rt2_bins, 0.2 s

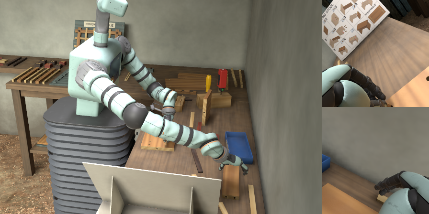R 662 -313 65, 2 42 -91, 100 -4 0, 81, tips 13 -7 104, 18 87 105, 3 87 105. L 363 -89 50, 1 -8 -100, -17 98 -8, 0, tips 13 -34 104, 18 -45 105, 3 -45 106. Base. Camera 549 -1581 893, -13 90 -41, 99 15 2

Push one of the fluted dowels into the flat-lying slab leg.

0 128 128 128 128 128 128 0 128 128 128 128 128 128 128 128 128 127 129 128 128 128 128 255 128 128 128 128 128 128 128 128 128 128 128 128
